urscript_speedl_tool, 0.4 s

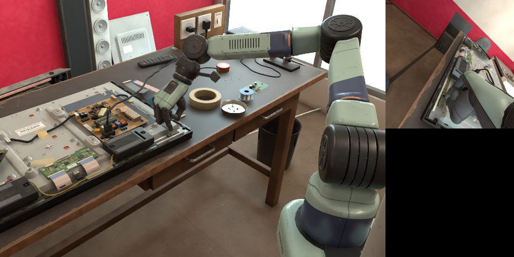R -46 635 978, 0 100 0, -74 0 -68, 0, tips 22 44 80, 17 48 124, 6 44 74, -10 40 66, -22 39 60. Camera 686, 2 55 84, 100 -3 0

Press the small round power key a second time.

speedl(in_tool([0.000, 0.000, 0.025, 0.00, 0.00, 0.00]), a=5)
rq_move(255)
set_thumb([0.000, 0.000, 0.000])
set_index([0.000, 0.000, 0.000])
set_middle([0.000, 0.000, 0.000])
set_ring([0.000, 0.000, 0.000])
set_little([0.000, 0.000, 0.000])
